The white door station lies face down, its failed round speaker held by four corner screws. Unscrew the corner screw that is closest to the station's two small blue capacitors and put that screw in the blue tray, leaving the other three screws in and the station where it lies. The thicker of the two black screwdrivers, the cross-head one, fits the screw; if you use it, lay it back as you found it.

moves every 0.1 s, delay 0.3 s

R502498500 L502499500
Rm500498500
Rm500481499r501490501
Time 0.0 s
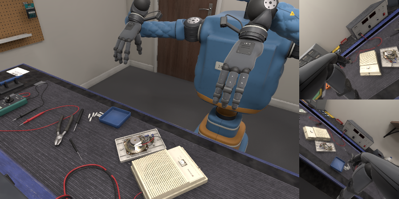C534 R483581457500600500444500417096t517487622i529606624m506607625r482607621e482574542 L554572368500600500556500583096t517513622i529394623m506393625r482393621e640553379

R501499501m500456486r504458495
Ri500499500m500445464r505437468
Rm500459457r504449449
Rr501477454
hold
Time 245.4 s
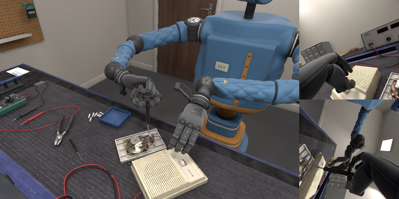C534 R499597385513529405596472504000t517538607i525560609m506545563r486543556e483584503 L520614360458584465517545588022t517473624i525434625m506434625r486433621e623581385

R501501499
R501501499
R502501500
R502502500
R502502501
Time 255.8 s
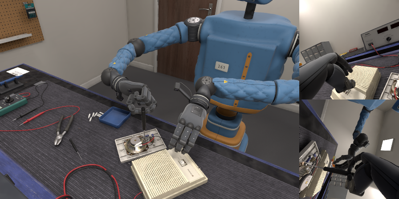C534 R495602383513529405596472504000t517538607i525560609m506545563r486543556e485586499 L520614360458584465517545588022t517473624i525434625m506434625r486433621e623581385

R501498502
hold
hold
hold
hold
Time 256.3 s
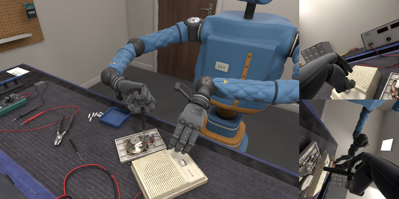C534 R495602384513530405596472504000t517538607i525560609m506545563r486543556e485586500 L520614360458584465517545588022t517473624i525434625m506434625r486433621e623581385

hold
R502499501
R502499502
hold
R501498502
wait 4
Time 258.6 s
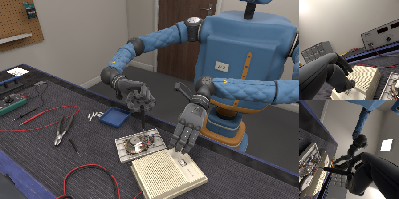C534 R494602385513529405596472504000t517538607i525560609m506545563r486543556e484586501 L520614360458584465517545588022t517473624i525434625m506434625r486433621e623581385

hold
hold
R502498500
R503497499
hold
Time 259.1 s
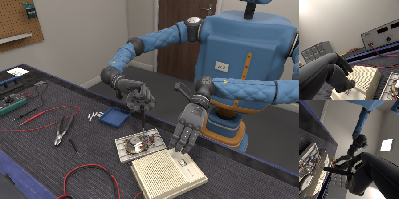C534 R494602385513529405596472504000t517538607i525560609m506545563r486543556e484586501 L520614360458584465517545588022t517473624i525434625m506434625r486433621e623581385

R504498499
hold
R503498500
R503498500
R503498499
R503499499
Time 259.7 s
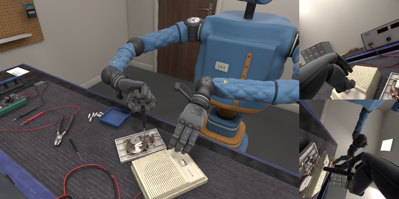C534 R495601385513529405596472504000t517538607i525560609m506545563r486543556e484586501 L520614360458584465517545588022t517473624i525434625m506434625r486433621e623581385

R503499499
R502498498
R502498498
R502498498
hold
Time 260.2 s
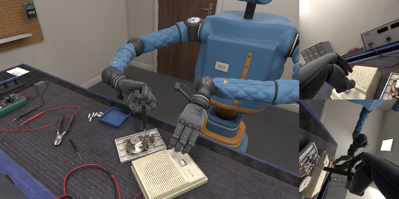C534 R496601384513529405596472504000t517538607i525560609m506545563r486543556e484586500 L520614360458584465517545588022t517473624i525434625m506434625r486433621e623581385

hold
R501499500
R500499500
R500499500
R500499500
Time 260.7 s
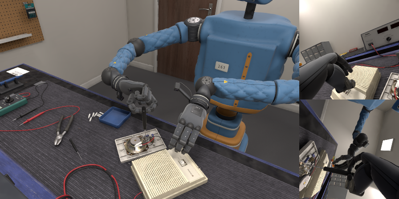C534 R496601383513529405596472504000t517538607i525560609m506545563r486543556e485586499 L520614360458584465517545588022t517473624i525434625m506434625r486433621e623581385

hold
R501498500
hold
hold
hold
hold
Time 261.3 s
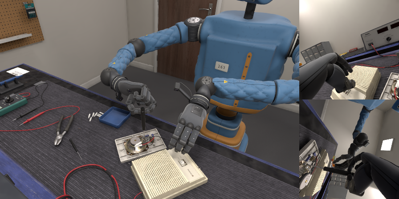C534 R495602383513529405596472504000t517538607i525560609m506545563r486543556e485586498 L520614360458584465517545588022t517473624i525434625m506434625r486433621e623581385

R501499502
hold
R501499502
hold
R501499502
hold
R501498501
hold
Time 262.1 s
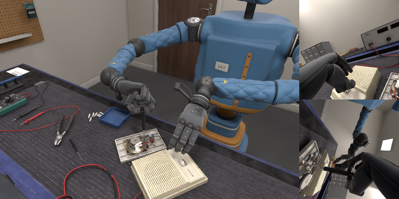C534 R495602383513529405596472504000t517538607i525560609m506545563r486543556e485586499 L520614360458584465517545588022t517473624i525434625m506434625r486433621e623581385

hold
hold
R501498501
hold
R501499502
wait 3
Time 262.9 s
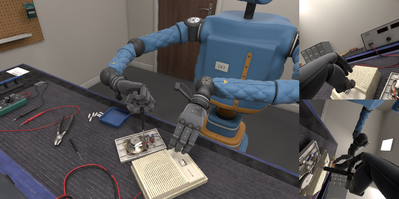C534 R494602383513530405596472504000t517538607i525560609m506545563r486543556e485586499 L520614360458584465517545588022t517473624i525434625m506434625r486433621e623581385

hold
R503499501
hold
hold
R502498502
R503498502
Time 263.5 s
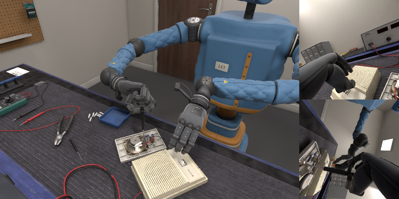C534 R494602384513530405596472504000t517538607i525560609m506545563r486543556e485586499 L520614360458584465517545588022t517473624i525434625m506434625r486433621e623581385

hold
R503499501
hold
hold
hold
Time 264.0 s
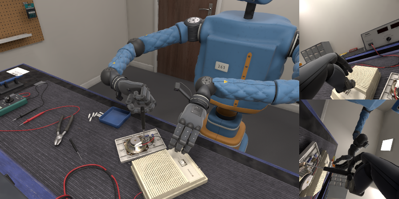C534 R495602384513529405596472504000t517538607i525560609m506545563r486543556e485587500 L520614360458584465517545588022t517473624i525434625m506434625r486433621e623581385

R504497501499500502500
R505496502499500504500
R506496502499500504500
R506497502499500504500
R505497502499500504500
R505496502499500503500
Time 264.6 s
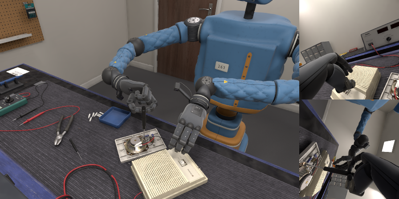C534 R496602385512529405597474504000t517538607i525560609m506545563r486543556e484586501 L520614360458584465517545588022t517473624i525434625m506434625r486433621e623581385

R506497502498500503500
R506497501498500504500
R505498501499500504500
R505498502499500504500
R504499502499500504500
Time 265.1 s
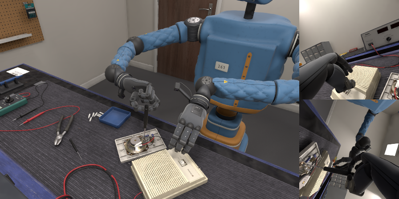C534 R498601385510527404598482505000t517538607i525560609m506545563r486543556e484585503 L520614360458584465517545588022t517473624i525434625m506434625r486433621e623581385

R503499502499500504500
R504499501499499503500
R504499501499499503500
R503499501499500502500
R502498501
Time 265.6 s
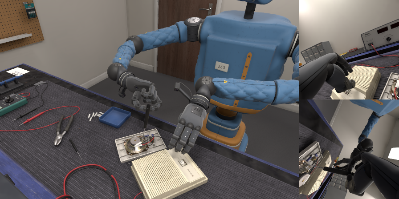C534 R499601386508526404599489505000t517538607i525560609m506545563r486543556e483584504 L520614360458584465517545588022t517473624i525434625m506434625r486433621e623581385

hold
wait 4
R501499500
hold
hold
R501499500
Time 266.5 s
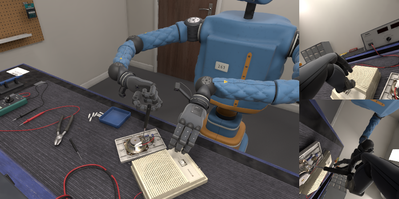C534 R500601386508525404599491506000t517538607i525560609m506545563r486543556e483584504 L520614360458584465517545588022t517473624i525434625m506434625r486433621e623581385

hold
R502500501
hold
R501500501
hold
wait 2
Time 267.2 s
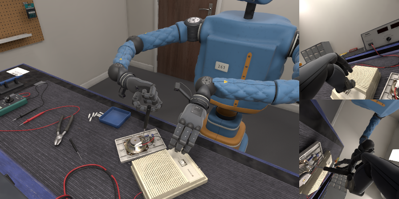C534 R500602386508525403599491506000t517538607i525560609m506545563r486543556e483585504 L520614360458584465517545588022t517473624i525434625m506434625r486433621e623581385

R502499500
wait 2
R502499501
R502500501
hold
R502500500t502506498i499493496r500500501
Rt502508497i499492495
Rt502509496i499491495
R502500501t503510495i499489494
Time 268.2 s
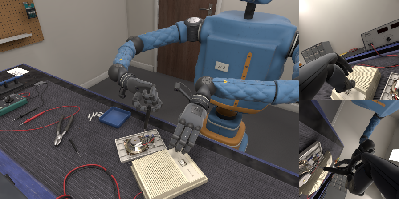C534 R500602386508525404599491506000t517538607i525560609m506545563r486543556e483585504 L520614360458584465517545588022t517473624i525434625m506434625r486433621e623581385

Rt503512494i499488493
R502500501t503513493i499487492
hold
R503500501
hold
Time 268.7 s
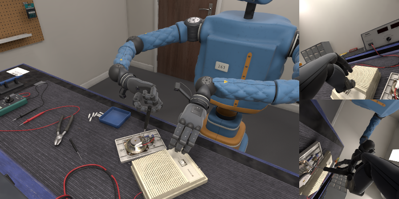C534 R500602386508525403599491506000t517538607i525560608m506545563r486543557e483585504 L520614360458584465517545588022t517473624i525434625m506434625r486433621e623581385

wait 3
R501499500
R500499500
R500499500
R500498500
R500498500
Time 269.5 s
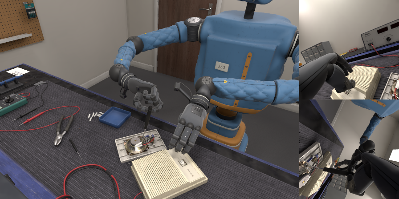C534 R500603386508525404599491506000t517538607i525560608m506545563r486543557e483585505 L520614360458584465517545588022t517473624i525434625m506434625r486433621e623581385

R500498500
R501497500
hold
R501497500t504511495i499489494
R501497501t503507497i499492496r500500499
